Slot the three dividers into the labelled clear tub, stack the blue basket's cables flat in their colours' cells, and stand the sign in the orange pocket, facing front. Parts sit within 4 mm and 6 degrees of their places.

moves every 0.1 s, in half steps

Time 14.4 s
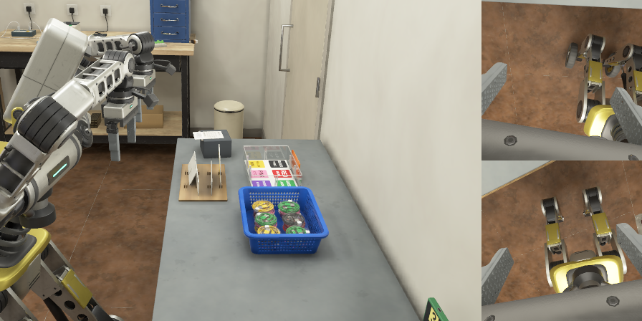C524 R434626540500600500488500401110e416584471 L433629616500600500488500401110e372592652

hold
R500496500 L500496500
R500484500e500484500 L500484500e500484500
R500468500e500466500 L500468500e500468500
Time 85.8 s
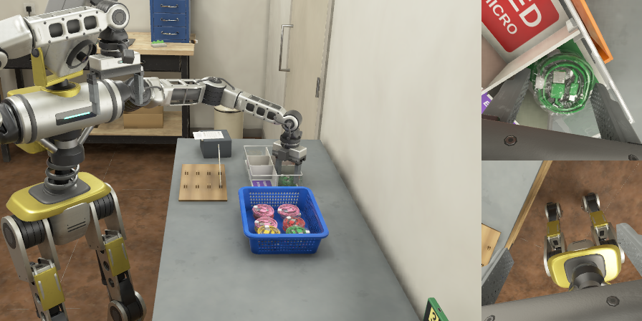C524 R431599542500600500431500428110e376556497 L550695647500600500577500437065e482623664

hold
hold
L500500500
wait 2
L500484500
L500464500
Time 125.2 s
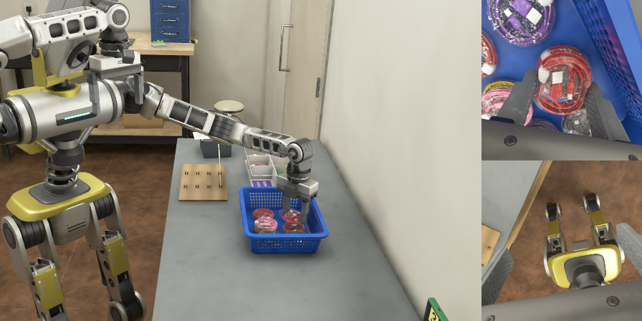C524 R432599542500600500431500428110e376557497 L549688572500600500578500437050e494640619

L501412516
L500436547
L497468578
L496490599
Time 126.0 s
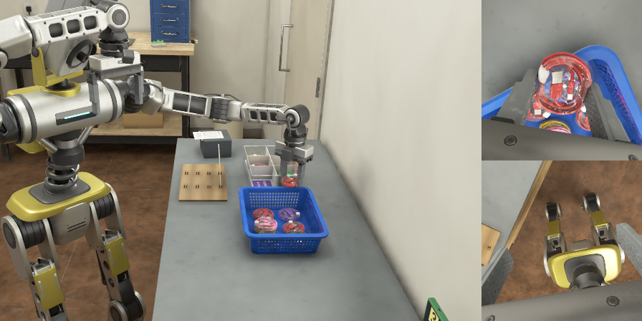C524 R431599542500600500431500428110e376556497 L548677608500600500578500437050e490633646

L498500608
L497500605
L497502605
L496502606
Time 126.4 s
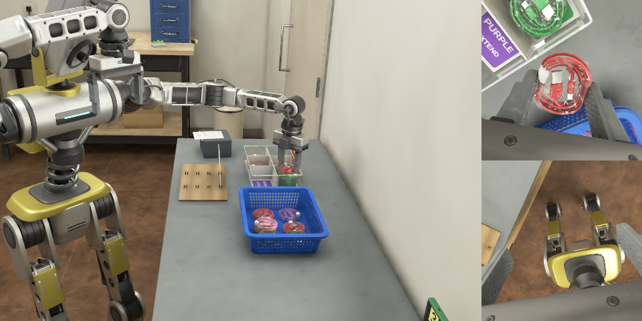C524 R431599542500600500431500428110e376556497 L548677631500600500578500437050e484624661

L498500608
L498500608
L497500605
L497500605
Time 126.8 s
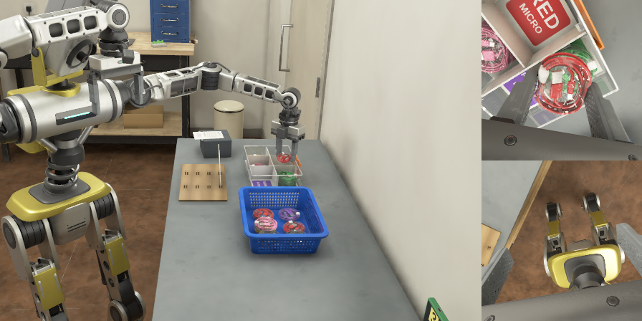C524 R431599542500600500431500428110e376556497 L548677654500600500578500437050e478611669

L498502600
L498512573
L498522543
L500516520
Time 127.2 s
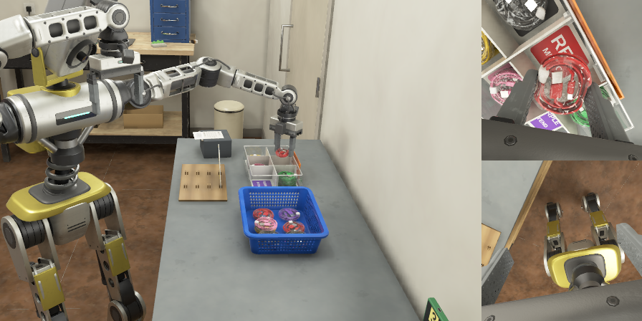C524 R431599542500600500431500428110e376556497 L547680668500600500578500437050e477607670

hold
hold
hold
L498526499
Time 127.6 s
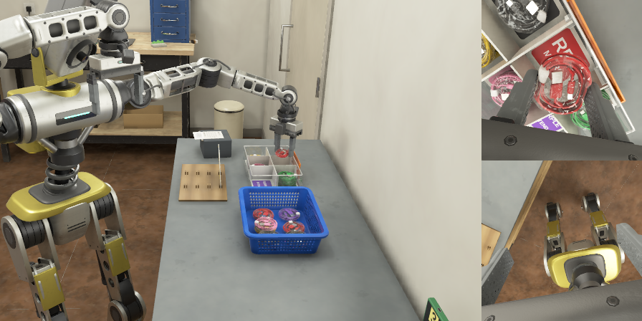C524 R431599542500600500431500428110e376556497 L548680669500600500578500437050e477608670

L498552499502500501500
L498568499
L500570500
L500558500
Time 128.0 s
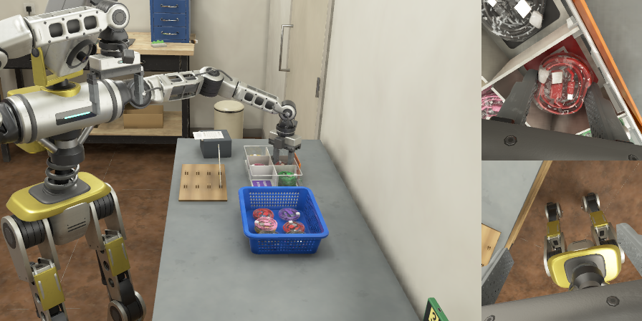C524 R431599542500600500431500428110e376556497 L547695668499600500578501437050e479615668

L500540500500500500515
L500520500
hold
hold
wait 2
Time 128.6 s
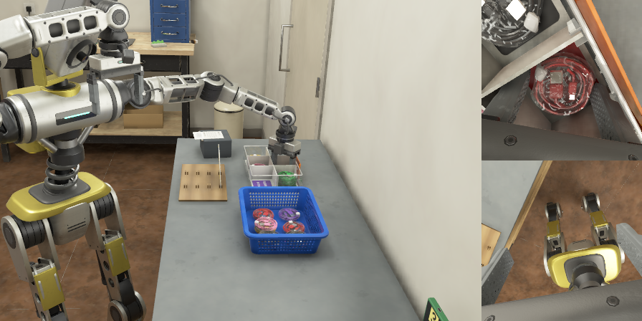C524 R431599542500600500431500428110e376556497 L547699668499600500578501437065e480619667

L500478500
L500452500
L500426500
L498416496
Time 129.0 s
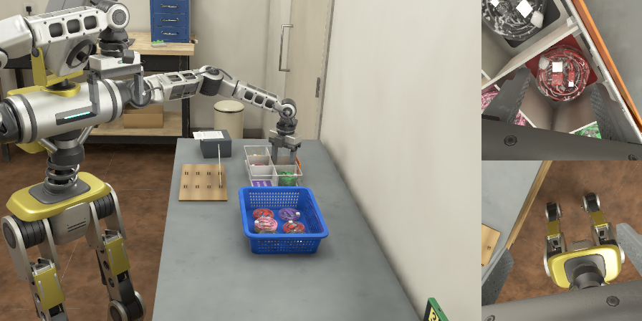C524 R431599542500600500431500428110e376556497 L547690668500600501578501437065e479613669

L495422479
L492438457500500500512
L487466431
L482490410
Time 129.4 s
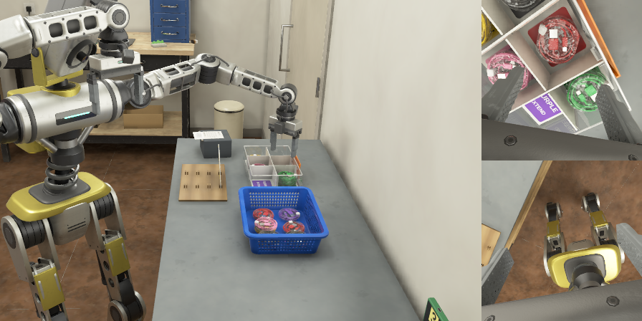C524 R431599542500600500431500428110e376556497 L545676659500600501578501437077e476604670

L480502399
L480504399
L479502400
L480502399
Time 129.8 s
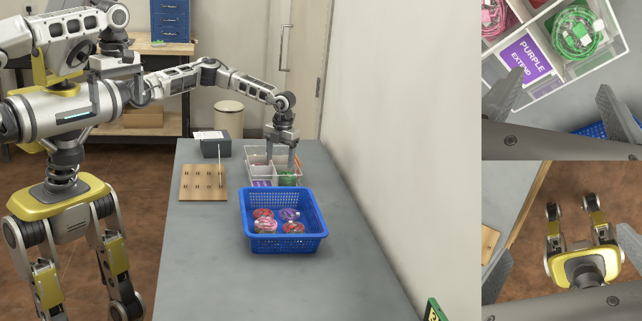C524 R431599542500600500431500428110e376556497 L541677637500600501578501437077e478608669

L480502399
L480504399
L480502399
L480502399
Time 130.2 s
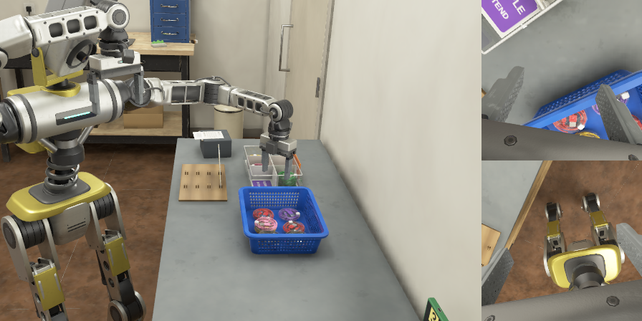C524 R431599542500600500431500428110e376556497 L536677615500600501578501437077e483625663

L480502399
L479504400498502499500
L481502401
L479502400
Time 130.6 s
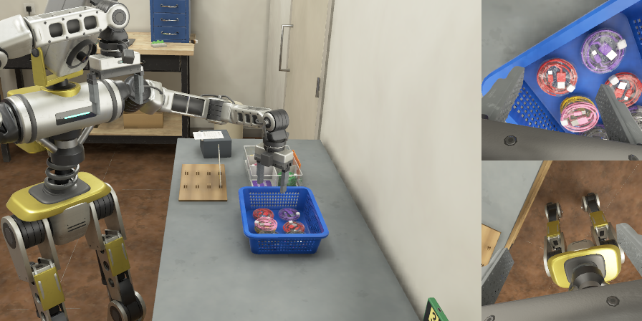C524 R431599542500600500431500428110e376556497 L532677593500600500577500437077e488636649

L480502399e525520426
L481504404e523506432
L486508428e517496450
L490512453e509498467
